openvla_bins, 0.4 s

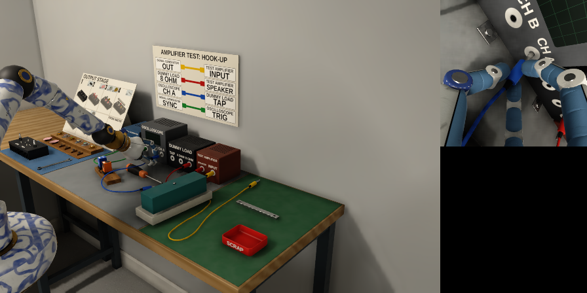R -257 43 1577, 53 34 78, 85 -26 -47, 15, tips 0 -13 146, 16 9 147, -12 8 146. Base. Camera 631, -1 -94 -35

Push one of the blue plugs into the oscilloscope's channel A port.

128 125 127 128 128 128 1 128 128 128 128 128 128 128 128 128 128 128 128
